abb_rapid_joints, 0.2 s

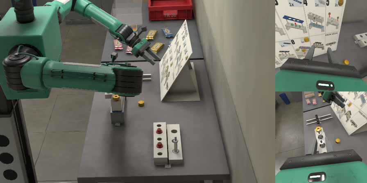R joints 91 16 -117 125 18 -28 -110, 378 152 181, 11 81 -57, 99 -13 0, 28. L joints 39 83 -63 120 -135 23 34, 560 372 160, 72 -34 -60, -43 -90 0, 44. Torso joints 705. Base. Camera 558 -1699 1195, -4 86 -51, 100 2 -5
T_ROB_R: MoveAbsJ [91.1,16.2,-116.5,125.0,18.4,-28.5,-109.8], vmax, fine, tool0;
T_ROB_R: g_MoveTo 27.8;
T_ROB_L: MoveAbsJ [39.3,83.2,-62.8,120.4,-134.5,22.8,33.7], vmax, fine, tool0;
T_ROB_L: g_MoveTo 43.7;
Set_torso [705.3];
Set_base [0.0,0.0,0.0];

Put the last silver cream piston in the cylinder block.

T_ROB_R: MoveAbsJ [92.1,20.2,-115.9,128.6,18.9,-32.3,-107.8], vmax, fine, tool0;
T_ROB_L: MoveAbsJ [39.3,83.2,-62.7,120.4,-134.6,22.9,33.7], vmax, fine, tool0;
Set_base [-0.1,0.0,0.0];
